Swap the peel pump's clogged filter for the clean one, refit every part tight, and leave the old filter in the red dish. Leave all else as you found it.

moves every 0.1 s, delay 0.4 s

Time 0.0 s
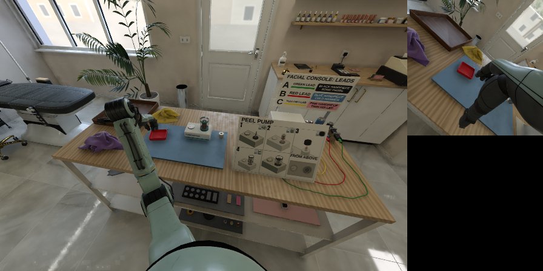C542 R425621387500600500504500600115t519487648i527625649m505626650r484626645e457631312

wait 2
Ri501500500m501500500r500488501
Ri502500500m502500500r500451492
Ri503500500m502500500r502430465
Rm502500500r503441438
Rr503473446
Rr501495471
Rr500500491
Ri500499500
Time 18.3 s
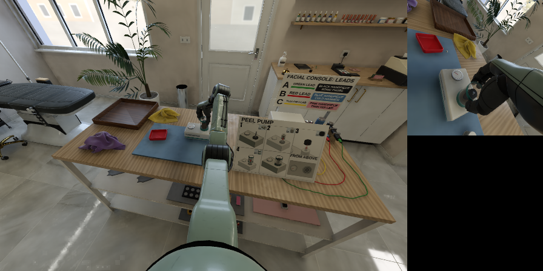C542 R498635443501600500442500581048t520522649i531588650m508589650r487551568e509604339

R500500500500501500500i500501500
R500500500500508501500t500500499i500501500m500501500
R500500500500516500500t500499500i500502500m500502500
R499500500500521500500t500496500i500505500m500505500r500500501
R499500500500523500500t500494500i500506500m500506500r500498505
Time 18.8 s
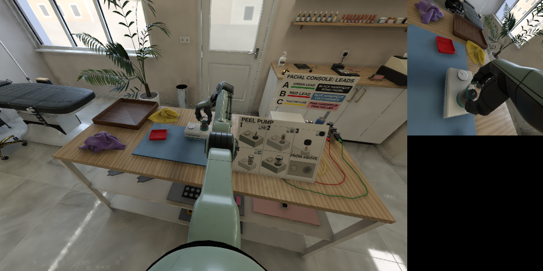C542 R498635443500600500427500568051t519519649i531589650m508590650r487551568e512592342

R500500500500525500500t500497500r500497507
R500500500500531499500r500498508
R500500500500536499500t500501500r500500506
R499500500500538499500r500501504
R500500500500538499500
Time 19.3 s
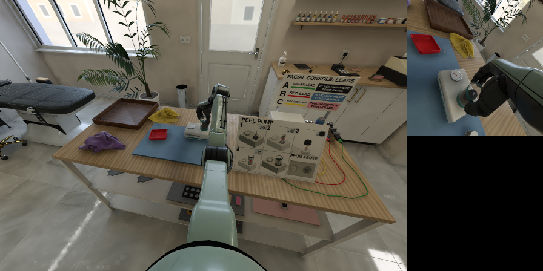C542 R498635443499600500454500589061t519515649i531595650m508596650r487549571e509605338

R500500500500539499500r500500501
R500500500500539499500
R499500500499538499500
R499500500499534499500r500500501
R500499501500528498500
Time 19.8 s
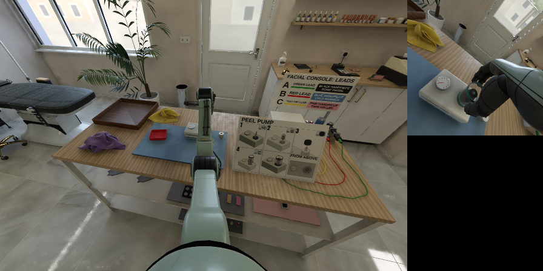C542 R498635443499600500521500598062t519515649i531596650m508597650r487549579e499615334

R500499500500524498500
R500499500499522499500
R500500500499520500500t500502500i499498500m500498500
R500500500500514500500t500505500i499495500m500495500
R500500499500507499500m500495500
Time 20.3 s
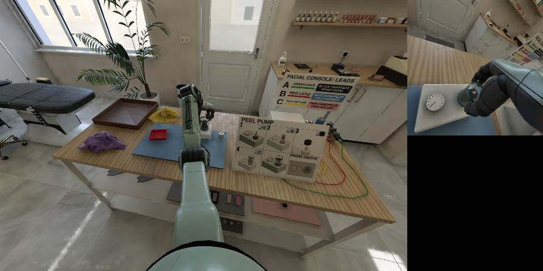C542 R498636443500600500575500566062t519515649i531596650m508597650r487549580e489606338

Rt500505500i500495500m500495500
R500499500t500504500i500495500m500495500
R500499500500500500500t500504500i501500500m500499500
Rt500502500i500499500m500498499
R499500500500498500500t501508499i500496500m500496499r500500497
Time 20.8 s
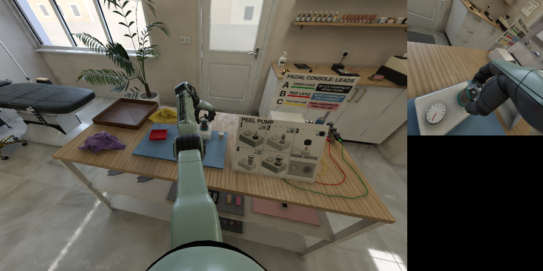C542 R498635443500600500590500544053t519520649i530592650m508592650r487549580e485594342

R499500500500490500500t501513498i499493499m500492498r500500496
R500499500500481500500t501514498i499492499m500492498
R500500500500478500500t501515497i499491498m500490497r500500497
R500500500500478500500m500490498r500500497
R500499500500473501500r500500497
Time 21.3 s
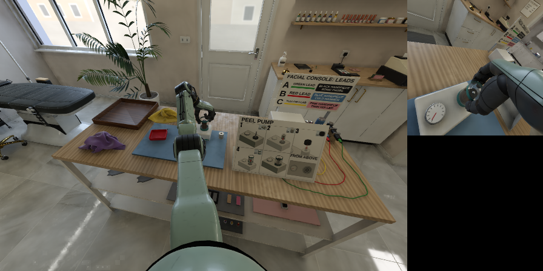C542 R498635443500600500588500547049t519522649i531590650m508591650r487549578e485594342

R500499500500466501500t501516497i499492499m500491498r500500497
R500499500500463501500r500501497
R500499500500462500500
R500499500501462501500r500501497
R500499500500462501500
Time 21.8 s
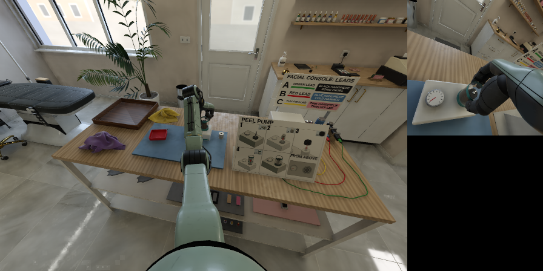C542 R498635443500600500558500582048t519522648i531589650m508589650r487549573e490609337

R500499500500462501500
R500499500500463501500m500492498r500501498
R500499500500468501500
R500499501500475501500
R500499500500479501500
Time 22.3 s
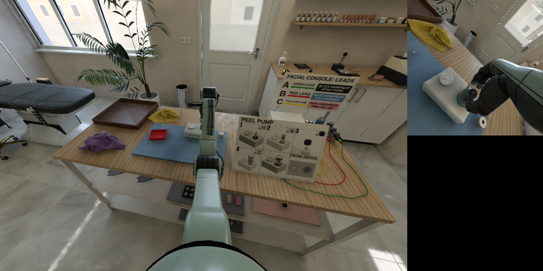C542 R498635443501600500482500598048t519522648i530588650m508589650r487550569e503612335

R499499500500480501500
R499499501499480500500t500513498i500495499m500494498r500501500
R500499501499485500500t500505500i500498500m500498500
R500499500500492501500t499500500i500501500m500501500r500499500
R499500500500499501500t499500500r500499500
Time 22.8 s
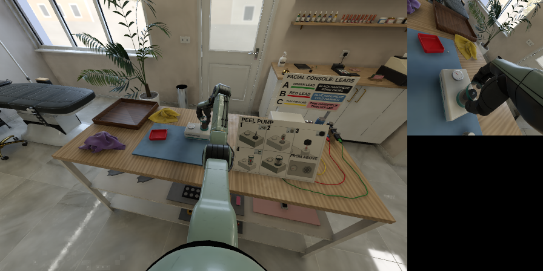C542 R498635443500600501440500580048t520521648i530588650m508589650r487551567e510603339

R500500500500504500500t500500499i500501500m500501500
R500500500500511500500i500501500m500501500
R499500500500519500500t500498500i500503500m500503500
R499500499500523500500t500495500i500507500m500507500r500499503
R500501499500523500500t500495501r500499506
